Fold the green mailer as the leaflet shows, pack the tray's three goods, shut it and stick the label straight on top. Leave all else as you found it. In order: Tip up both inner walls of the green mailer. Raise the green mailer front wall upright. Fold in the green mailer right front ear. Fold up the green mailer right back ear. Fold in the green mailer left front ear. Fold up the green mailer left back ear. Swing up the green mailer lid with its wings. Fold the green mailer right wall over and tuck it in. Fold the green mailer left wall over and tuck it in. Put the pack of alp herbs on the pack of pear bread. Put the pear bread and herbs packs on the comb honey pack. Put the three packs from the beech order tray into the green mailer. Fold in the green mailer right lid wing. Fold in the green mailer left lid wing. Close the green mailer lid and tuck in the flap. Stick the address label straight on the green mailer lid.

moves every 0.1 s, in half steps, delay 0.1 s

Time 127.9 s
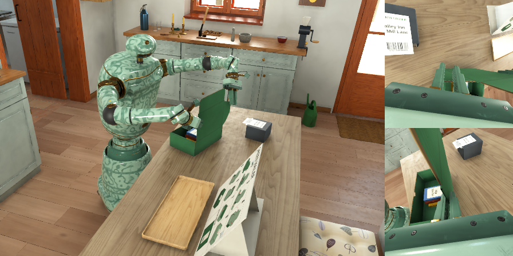C528 R517681600548557567580504440006e420658575 L562673646506583444432463437018e533647741

L464518523491506508500e507520552
L457520524487508511500e507522557
L451520518482512515500
L446518511478516518500
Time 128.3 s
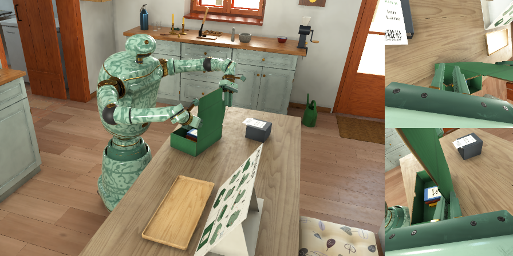C528 R517681600548557566580502440008e420658575 L555675650499577436432453444019e535652751

L445516496478516518500
L445510483478516518500
L450506474482514515500
L463504472487510511500
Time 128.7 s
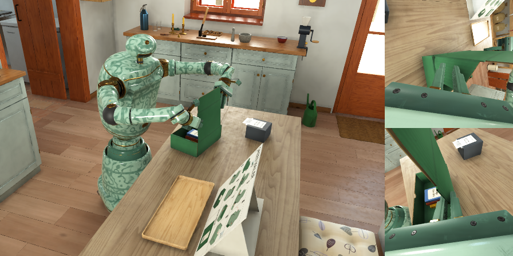C528 R517681600548557567580503440008e420659575 L545678650483565426434437460017e535661758

R496498502496502495500e490512497 L472504480492508507500
R490500510487504486500e473522491 L473508494495506502500
R481502517480504475500 L470516508497502498500
R473506524472502464500 L464524519498502496500
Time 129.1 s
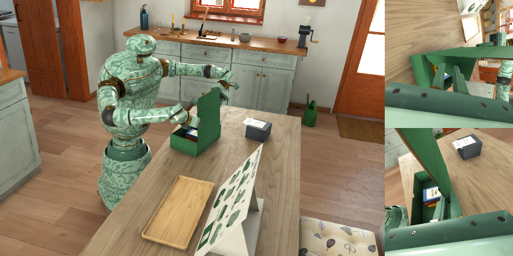C528 R516681600551557565580497440008e417661574 L539679646476558422435431468017e535665757

R470512524469502457500 L465530521496502495500
R470516524467502453500 L468536521496502495500
R470520524468502454500 L474538517498500496500
R473524524468502454500 L478538515498500495500
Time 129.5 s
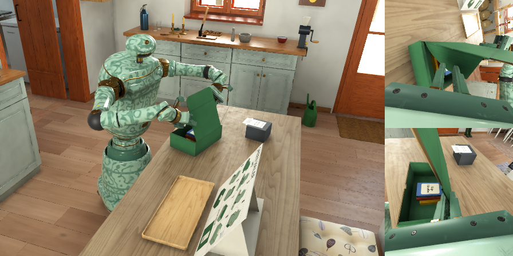C528 R510683605568553552573460445007e401665572 L533685651478556420433432471018e534669765

R475526520469500457500 L493528521498500496500
R477528519470500460500 L515516538
R481526517476498466500 L520488555505498498500
R486522513483498474500 L498454564517494498500
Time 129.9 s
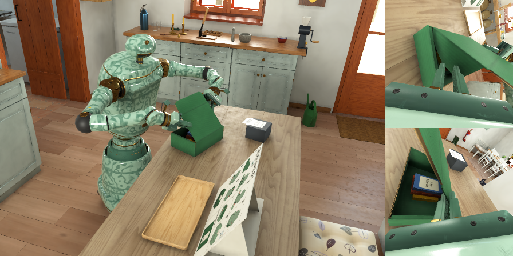C528 R505688609583539540555428457006e388669573 L532691656480556419431433471018e533673771

R491514508490498485500 L474426559528490500500
L456412549532488500500
L447414516534488496500
R499500502501500498500 L442422472533488494500e504386420
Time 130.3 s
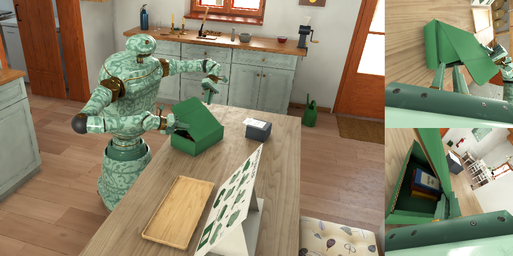C528 R503691610587532537545418465006e385670573 L528678668485568428433440457018e532659777

L437444432530490492500
R497500501 L431470415525492493500
L428490408519494495500
L426500407516494495500
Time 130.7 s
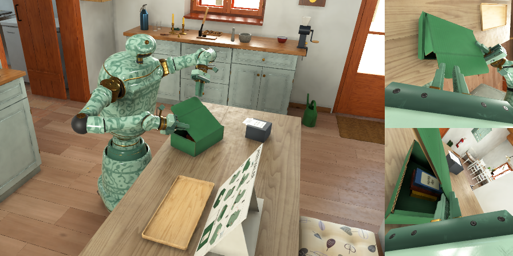C528 R503691611587532537545418465006e385670573 L514666657493583444435454440018e532638757

L423506408514496496500
L427506410513496498500
L436506422511496497500
L449504439508498498500
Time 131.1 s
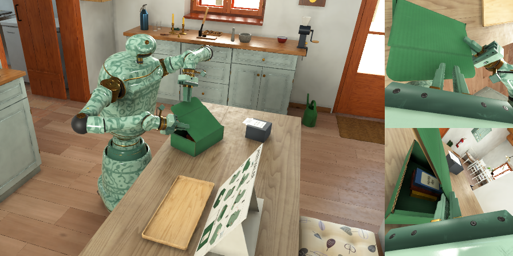C528 R503691611587532537545417465006e385670573 L499667638497589454436463432018e524628730

L468502463504498500500
R499500502 L487498483
L496498495
hold
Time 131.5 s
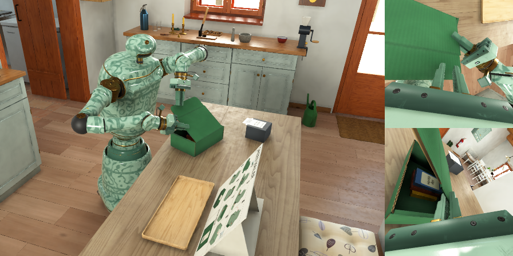C528 R503691611587532537545417465006e385670573 L491668629499591459437467430018e517626719

hold
R497504501498500496500 L492520509500506500482
R496506502495500493500 L487542515500510500500
L487552515
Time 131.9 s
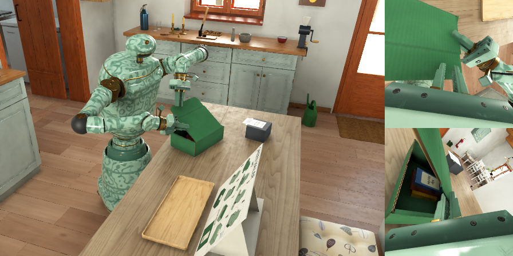C528 R503691611588531537543416467006e384671573 L490671630498591458435467432001e517627719

L489550512
L495554504
L505556498
L516552488
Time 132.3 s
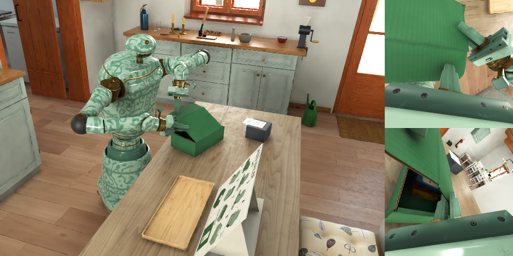C528 R503693611588530536542415468006e384671574 L488681631496591458434466433000e520632720

L524544482
L529536477
R497496510501498498500 L528526479
R494502510497498494500 L519522488
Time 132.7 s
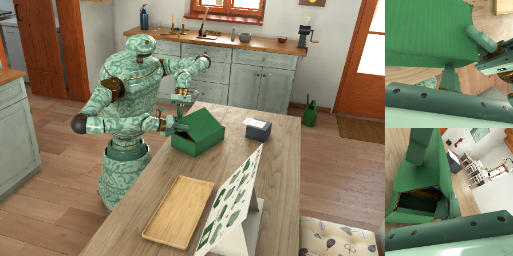C528 R503692610589530535542415468006e384671574 L493690628496591458434466433000e522638718

R491508511493498489500 L506522497
R491512511492498486500 L499520502
R491514511489498487500 L495518504
R493514512489498487500 L494516506
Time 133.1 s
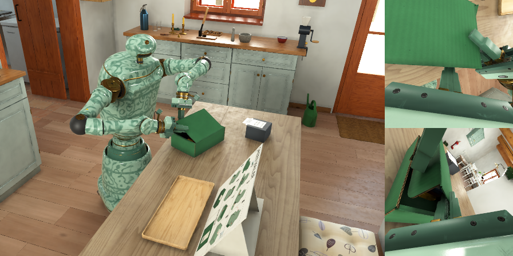C528 R502694611591524533534410473006e383672574 L493694627496591459434467433000e522641717

R493514512491498488500 L495512509
R494510510495498493500 L495492520
L498468531
L509438533
